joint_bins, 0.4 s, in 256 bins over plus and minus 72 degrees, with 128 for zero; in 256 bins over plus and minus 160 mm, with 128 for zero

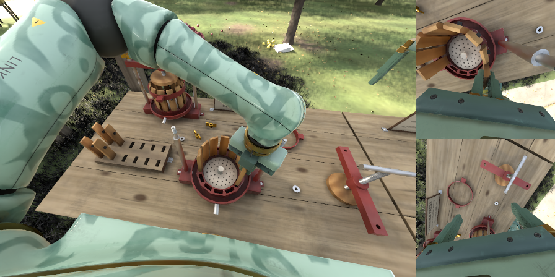R joints 133 60 -112 91 -116 125 -139, 471 -384 1172, 0 0 -100, -83 -56 0, 110. L joints 114 -2 -106 108 126 -82 99, 317 -69 1002, 0 0 -100, -49 -87 0, 11. Torso joints 343. Base. Head 9 54. Camera 137 11 1369, 58 9 -81, 15 -99 0

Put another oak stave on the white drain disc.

128 128 128 128 128 128 128 255 124 127 126 127 124 130 127 0 128 128 128 128 128 128
